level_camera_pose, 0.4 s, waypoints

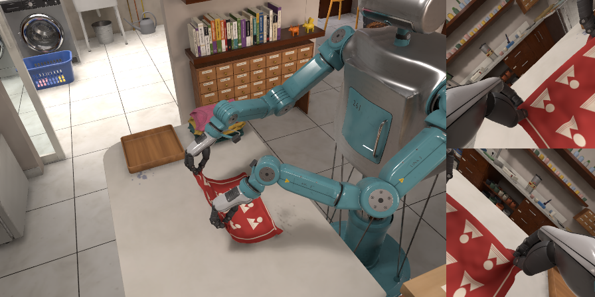R -142 782 900, -10 99 -9, -92 -13 -38, 0, tips 15 45 122, 22 56 125, 4 52 124. L -53 792 675, -13 99 1, 95 12 29, 0, tips 15 -45 122, 19 -57 125, 4 -55 124. Base. Camera 899, -4 61 79, 100 7 0
R465695475490599491408487462000t500500500i500500500m500500500 L487698419487599501595512529000t500500500i500500500m500500500 B500500500

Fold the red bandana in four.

R461698474490599491408488462000t503522489i498481491m500494497 L484700418487599500595512529000t504479489i501517493m501505497
